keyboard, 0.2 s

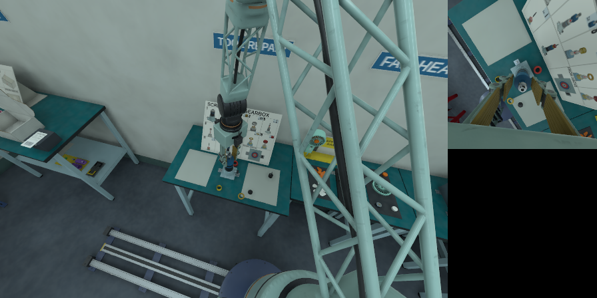R 28 725 497, 0 100 0, 79 0 61, 55. Camera 864, 0 79 61, 100 0 0

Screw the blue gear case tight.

> q17
